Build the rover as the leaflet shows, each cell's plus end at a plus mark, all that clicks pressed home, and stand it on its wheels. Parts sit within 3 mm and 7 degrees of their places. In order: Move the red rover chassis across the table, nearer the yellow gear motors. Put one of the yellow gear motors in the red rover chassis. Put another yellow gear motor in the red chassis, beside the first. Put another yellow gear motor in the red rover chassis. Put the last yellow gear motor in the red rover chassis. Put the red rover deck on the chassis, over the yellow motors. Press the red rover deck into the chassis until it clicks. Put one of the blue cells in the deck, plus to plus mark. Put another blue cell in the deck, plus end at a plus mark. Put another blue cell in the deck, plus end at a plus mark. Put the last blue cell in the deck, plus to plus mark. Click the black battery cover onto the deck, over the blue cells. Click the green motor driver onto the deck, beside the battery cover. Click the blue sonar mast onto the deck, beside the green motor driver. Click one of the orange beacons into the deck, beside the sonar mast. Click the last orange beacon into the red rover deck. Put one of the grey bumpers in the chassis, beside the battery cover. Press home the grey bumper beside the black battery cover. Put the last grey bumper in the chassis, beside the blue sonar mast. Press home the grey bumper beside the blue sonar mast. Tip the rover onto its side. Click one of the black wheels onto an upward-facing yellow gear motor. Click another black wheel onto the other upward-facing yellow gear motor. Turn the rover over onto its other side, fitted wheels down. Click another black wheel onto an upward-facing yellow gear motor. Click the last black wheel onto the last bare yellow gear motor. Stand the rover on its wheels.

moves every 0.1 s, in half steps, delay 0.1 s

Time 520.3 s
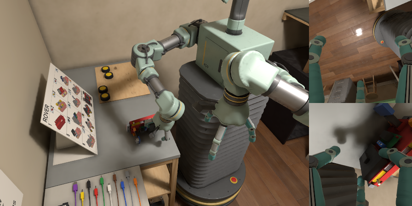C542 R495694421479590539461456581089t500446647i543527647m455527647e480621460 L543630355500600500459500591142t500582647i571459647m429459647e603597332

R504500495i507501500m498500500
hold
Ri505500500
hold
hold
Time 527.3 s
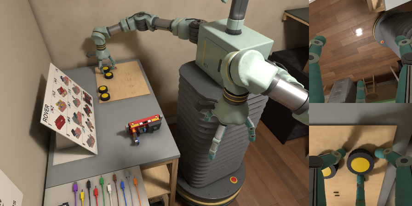C542 R408703565500600500526500597063t500461647i534520647m466520647e476627573 L543630356500600500459500591142t500582647i571459647m429459647e603598332

Rt500505499i494496499m506496499
Rt500509497i488493496m512493496
Rt500515494i481489492m519489492
Rt500516494i480489491m519489491
Rt500515495i481489492m519489492
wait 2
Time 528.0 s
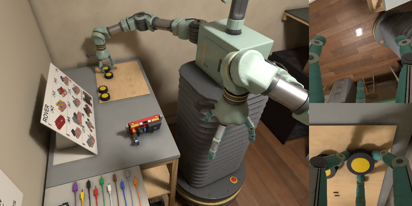C542 R408703565500600500526500597050t500467646i528517646m471517646e476627573 L543630356500600500459500591142t500582647i571459647m429459647e603598332

R502478499
R503458498
R504432492500498500500
R511416480500494500500
R525424448503482500500
R540440411507470503500
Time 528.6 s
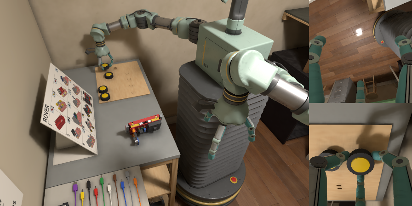C542 R409694563500600500524500597050t500467646i528517646m471517646e478622576 L543630356500600500459500591142t500582647i571459647m429459647e603598332

R552458380510460503500
R559468365510456503500
R561472358510454500500
R560474357510454500500
R560476357510454500500
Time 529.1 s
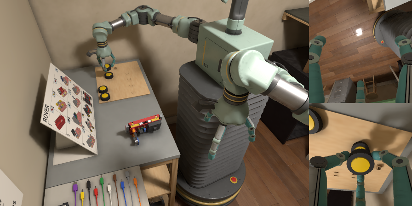C542 R418686540498600506497494600050t500467646i528517646m471517646e477618575 L543630356500600500459500591142t500582647i571459647m429459647e603598332

R560474357510454500500
R563476357510454497500
R563474357510454497500
R561476358512454496500
R561476358512454496500
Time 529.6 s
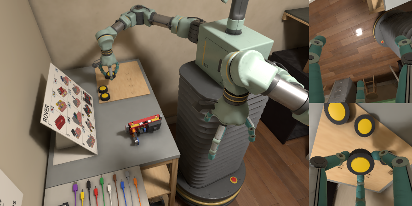C542 R429682512495599512467487593050t500467646i528517646m471517646e469614562 L543630356500600500459500591142t500582647i571459647m429459647e603598332

R561476358512454496500
R561476358512454496500
R561474358512454496500
R561476358511454495500
R561476358513454494500
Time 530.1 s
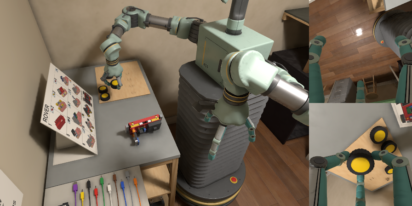C542 R440677483493598519439480577050t500467646i528517646m471517646e461608537 L543630355500600500459500591142t500582647i571459647m429459647e603598332

R561476358513454494500
R561476358513454494500
R560476360513456494500
R560476360513456491500
R560476360513456491500
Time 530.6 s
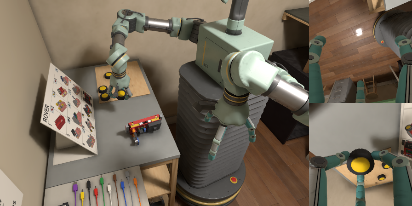C542 R451674458491596525419478555050t500467646i528517646m471517646e460603513 L543630355500600500459500591142t500582647i571459647m429459647e604598332

R560476360513456491500
R561478361513454491500
R559490365513456491500
R554506376513458491500
R542532407510470493500e557540386
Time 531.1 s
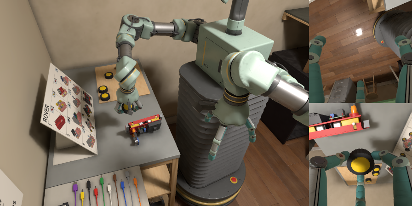C542 R462670430489594531406480526050t500467646i528517646m471517646e470599481 L543630355500600500459500591142t500582647i571459647m429459647e603598332

R527552441505482497500e536550426
R514548475e514548461
Re506528481
hold
hold
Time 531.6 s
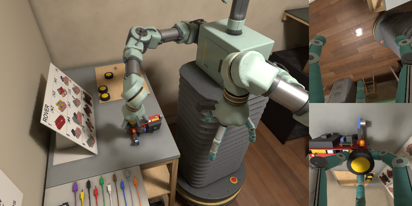C542 R467677417487593534402482512050t500467646i528517646m471517646e476605466 L543630355500600500459500591142t500582647i571459647m429459647e603597332

hold
hold
hold
hold
R499498506
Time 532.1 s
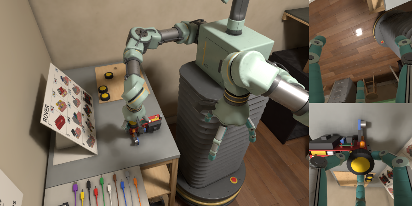C542 R467678417487593534402482512050t500467646i528517646m471517646e476606466 L543630355500600500459500591142t500582647i571459647m429459647e603598332

R500498507
hold
hold
hold
R501502504
R501508504
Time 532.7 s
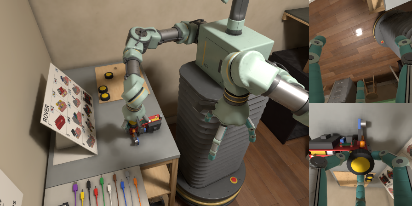C542 R467678417487593533402482512050t500467646i528517646m471517646e476606467 L543630355500600500459500591142t500582647i571459647m429459647e603598332

hold
R501506504
R499508506
R499512508
R499510508
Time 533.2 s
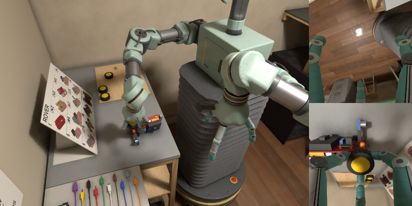C542 R467680418487593533402482512050t500467646i528517646m471517646e476607467 L543630355500600500459500591142t500582647i571459647m429459647e603598332

R500506507
hold
hold
hold
R499504506t500518494i477486489m522487490
R499512508t500528488i466479480m534480481
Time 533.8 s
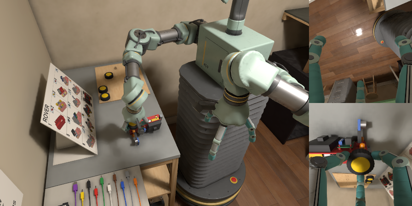C542 R466681418487593533402482512050t500467646i528516646m471517646e475608467 L543630355500600500459500591142t500582647i571459647m429459647e603598332

R498518511t500530486i463478476m537478477
R498520511
R498520511t500530486
hold
hold
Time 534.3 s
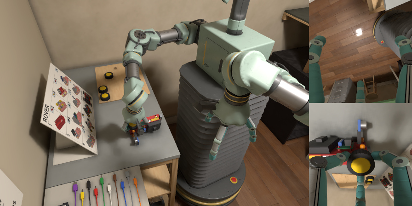C542 R466683419486593533402482512049t500468646i528517646m472517646e475609468 L543630355500600500459500591142t500582647i571459647m429459647e603597332

R499516508500500500500
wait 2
R501506504
R501498502
R503490500
R503484498
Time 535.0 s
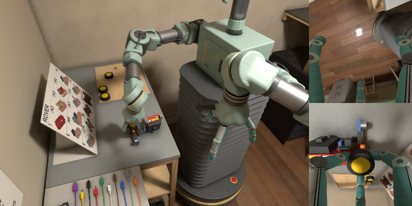C542 R466682419487593533402482512049t500468646i528516646m472516646e475609468 L543630355500600500459500591142t500582647i571459647m429459647e603597332

R503484498
hold
hold
R504492502
hold
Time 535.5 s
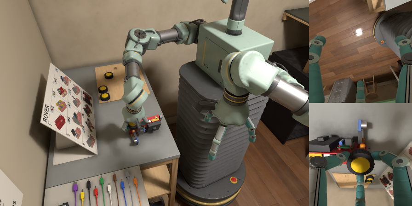C542 R466681418486593533403481512049t500468646i528516646m472516646e475607467 L543630355500600500459500591142t500582647i571459647m429459647e603598332

hold
R501500504t500534482i460476472m541477472
R499504506t500528487i466480480m534481480
Rt500510497i487492496m513493496
Rt500499500i501500500m499500500
Rt500498500i501501500m498501500
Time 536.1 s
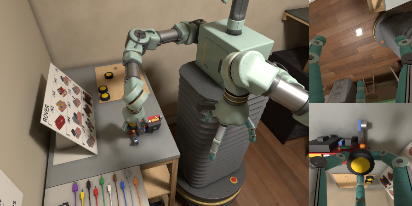C542 R466682418486593533403481512050t500467646i529517646m471517646e475608468 L543630355500600500459500591142t500582647i571459647m429459647e603598332

Rt500497500i502501500m498501500
Rt500496500i502502500m497501500
Rt500495500i505503500m496502500
hold
R501498504i503501500
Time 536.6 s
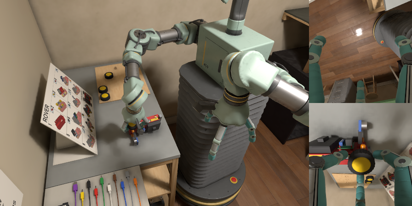C542 R466682419487593533402482512062t500461646i533520646m466519646e475608467 L543630355500600500459500591142t500582647i571459647m429459647e603598332

hold
Rt500499500
Rm499501500
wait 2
R505476497
R506452491
R506424491
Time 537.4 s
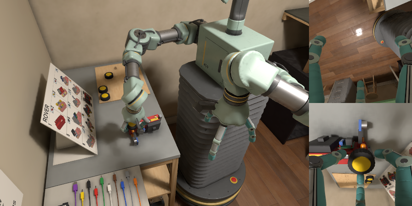C542 R466681418486593533402482512065t500459646i535520646m465520646e475608468 L543630355500600500459500591142t500582647i571459647m429459647e603598332

R502412503500502500500t500499500i501501500m499501500
R488422538495512503500
R473444576490526507500e457468582
R458470611487538509500
R449490632484546509500
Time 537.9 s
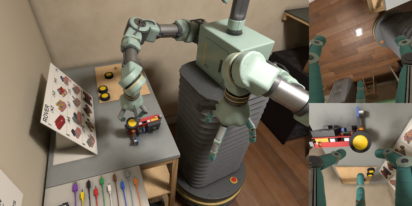C542 R464667423487594532404480520067t500459646i536521646m464521646e475598472 L543630355500600500459500591142t500582647i571459647m429459647e603598332

R446500641484548509500
R447504643484550509500
R448506645484550509500
R448506645484552509500e469524660
R447506646484552509500
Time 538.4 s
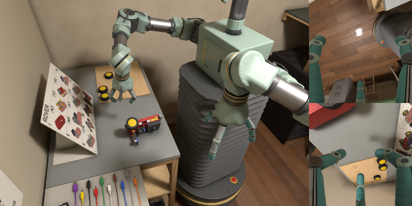C542 R453668453490597524420478555067t500459646i536521646m464521646e461599509 L543630355500600500459500591142t500582647i571459647m429459647e604598332

R445506647486552508500
R445506647485552506500
R447506646486552505500
R447506646486552505500
R447506646486552505500
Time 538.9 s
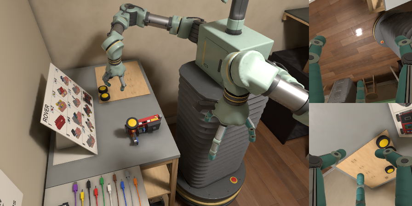C542 R442669481493598517445482582067t500459646i536521646m464521646e462604540 L543630355500600500459500591142t500582647i571459647m429459647e604598332

R447506646488552504500
R445506644487552502500
R445506644487552502500
R445506644487552502500
R447506646488552501500
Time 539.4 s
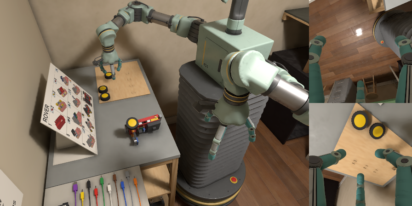C542 R431671509496600509478490597067t500459646i536521646m464521646e471609564 L543630356500600500459500591142t500582647i571459647m429459647e604598332

R447506646490552500500
R447508646489552498500
R447510643489552498500
R452528630490548500500
R458548611492542499500
